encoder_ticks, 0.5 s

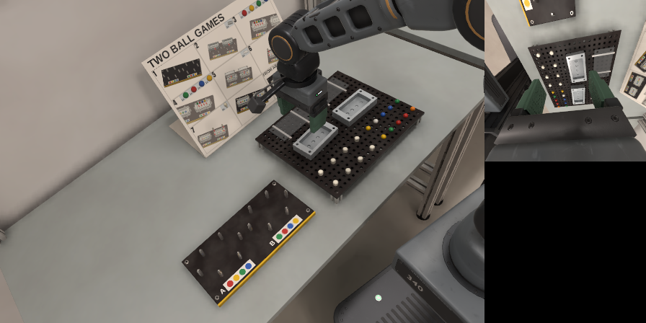R joints 78 15 109 1 56 -88, 151 -405 177, 1 1 -100, 18 -98 -1, 74. Torso joints 503. Base. Camera 459 50 751, -19 -59 -78, -83 52 -19
2930,2224,3289,2055,2683,1045,74,503,0,0,2048

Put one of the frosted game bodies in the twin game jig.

3013,2350,3259,2052,2587,938,74,503,0,0,2048
